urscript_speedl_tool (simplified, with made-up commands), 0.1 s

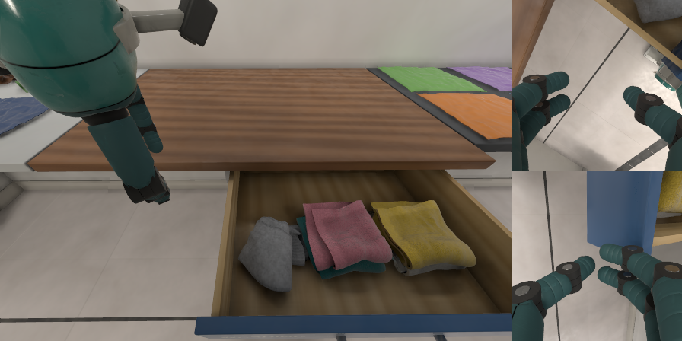R 418 274 -29, -14 85 51, -7 -52 85, 2, tips 0 -10 144, 12 11 146, -12 8 146. L -109 128 134, -10 98 16, 52 19 -83, 48, tips 0 33 145, 12 -32 146, -12 -32 146. Base. Head 0 45. Camera 1037, 0 71 71, 100 0 0

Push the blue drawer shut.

right: speedl(in_tool([0.128, -0.035, 0.070, -0.24, -0.25, 0.11]), a=5)
right: rq_move(247)
right: set_thumb([0.000, 0.000, 0.000])
right: set_index([0.000, 0.000, 0.000])
right: set_middle([0.000, 0.000, 0.000])
left: speedl(in_tool([-0.086, -0.042, -0.005, 0.00, -0.03, -0.15]), a=5)
left: rq_move(158)
left: set_thumb([0.000, 0.000, 0.000])
left: set_index([0.000, 0.000, 0.000])
left: set_middle([0.000, 0.000, 0.000])
set_base([0.000, 0.000, 0.00])
set_head([0.00, 0.00])
